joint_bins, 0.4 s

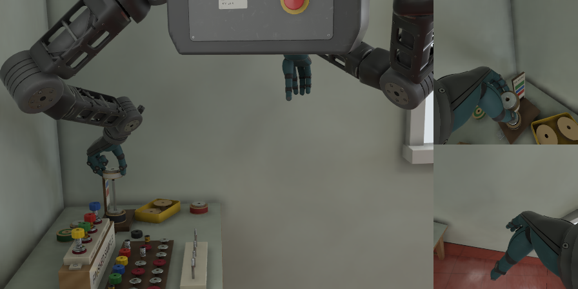R joints 42 2 -56 96 5 -96 56, 525 74 367, 0 0 -100, 100 0 0, 96, tips 15 -12 123, 21 106 124, 4 106 125, -13 107 122. L joints -32 46 5 106 -1 -64 121, 368 557 164, 39 -2 -92, -3 -100 1, 49, tips 16 -12 125, 24 -76 125, 6 -76 125, -10 -42 56. Torso joints 595. Base. Camera -1081 -275 591, 92 33 -21, 33 -94 -3

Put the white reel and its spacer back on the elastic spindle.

128 128 128 128 128 128 128 255 128 128 128 128 128 128 128 128 128 128 128 128 133 123 122 118 122 134 129 91 128 128 128 128 128 128 128 128 128 128 128 128 128 128 128 128
